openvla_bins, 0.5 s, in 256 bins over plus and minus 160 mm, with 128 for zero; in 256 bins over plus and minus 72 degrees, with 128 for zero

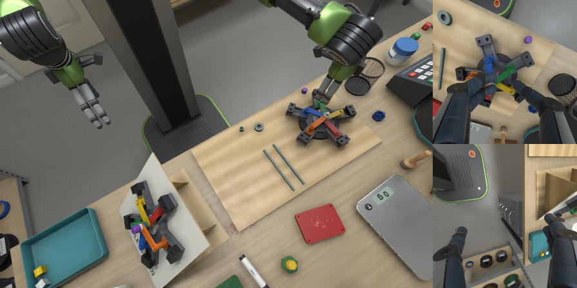R -320 -102 638, 22 63 75, 45 61 -65, 126, tips 0 -75 146, 12 74 147, -12 74 147. L 322 -147 679, 4 45 89, 68 -67 30, 27, tips 0 22 145, 12 -21 147, -12 -22 147. Base. Camera 697, -8 -42 -90

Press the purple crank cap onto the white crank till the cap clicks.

128 127 128 128 128 128 255 128 128 128 128 128 128 128 128 128 119 91 184 126 126 123 54 128 128 128 128 128 128 128 128 128 128 128 128
